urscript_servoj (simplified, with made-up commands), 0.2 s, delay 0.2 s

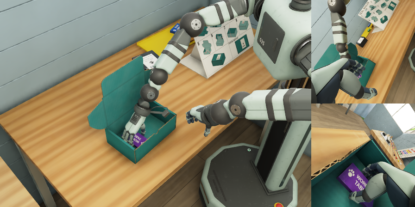R joints 86 -8 31 48 10 -6 -42, 616 39 17, -2 0 -100, 81 59 -1, 51, tips 12 5 105, 18 68 105, 3 69 105, -11 69 102. L joints 131 55 32 121 21 -18 -99, 415 174 198, 1 -4 -100, -26 96 -4, 55, tips 12 -6 104, 18 -73 105, 3 -73 105, -10 -73 102. Torso joints 779. Base. Camera 711 843 1010, -15 -70 -70, -98 21 0
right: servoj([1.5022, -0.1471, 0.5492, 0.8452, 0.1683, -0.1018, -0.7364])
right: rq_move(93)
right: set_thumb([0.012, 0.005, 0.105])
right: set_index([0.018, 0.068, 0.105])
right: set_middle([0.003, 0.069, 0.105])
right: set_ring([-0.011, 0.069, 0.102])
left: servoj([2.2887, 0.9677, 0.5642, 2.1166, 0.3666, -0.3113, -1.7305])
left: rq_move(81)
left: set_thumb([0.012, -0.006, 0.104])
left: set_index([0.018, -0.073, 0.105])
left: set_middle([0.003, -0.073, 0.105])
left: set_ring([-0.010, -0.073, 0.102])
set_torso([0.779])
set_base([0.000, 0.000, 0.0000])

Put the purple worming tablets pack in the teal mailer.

right: servoj([1.4961, -0.1481, 0.5475, 0.8358, 0.1669, -0.1047, -0.7364])
right: rq_move(91)
right: set_thumb([0.013, 0.004, 0.105])
right: set_index([0.018, 0.069, 0.105])
right: set_middle([0.003, 0.070, 0.105])
right: set_ring([-0.011, 0.070, 0.102])
left: servoj([2.2875, 0.9666, 0.5646, 2.1148, 0.3661, -0.3123, -1.7303])
left: set_thumb([0.012, -0.005, 0.104])
left: set_index([0.017, -0.073, 0.105])
